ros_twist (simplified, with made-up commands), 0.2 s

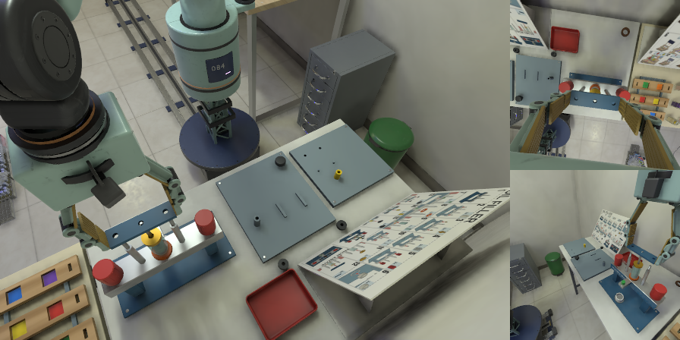R 840 -480 284, 0 0 -100, 0 -100 0, 119. Base. Camera 1126 -412 764, -48 28 -83, 51 86 0

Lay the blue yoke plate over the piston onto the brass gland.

twist: {linear: {x: 0.000, y: 0.000, z: -0.024}, angular: {x: 0.00, y: 0.00, z: 0.00}}
gripper: {position: 0.111}
cmd_vel: {linear: {x: 0.000, y: 0.000}, angular: {z: 0.00}}
